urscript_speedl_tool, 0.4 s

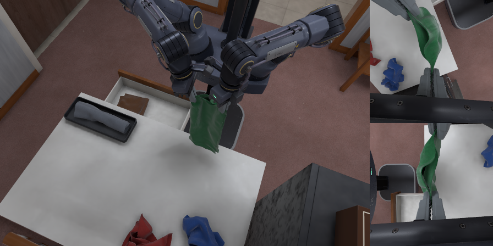R 62 743 495, 31 95 -9, -30 1 -95, 3. L 158 722 443, 1 100 -5, 79 2 61, 3. Base. Camera 1940, 4 88 47, 100 -5 0

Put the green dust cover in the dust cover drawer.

speedl(in_tool([-0.005, 0.008, -0.022, -0.03, -0.23, 0.06]), a=5) # right
rq_move(255) # right
speedl(in_tool([-0.010, 0.014, 0.007, -0.01, 0.16, -0.64]), a=5) # left
rq_move(255) # left
set_base([0.000, 0.000, 0.000])
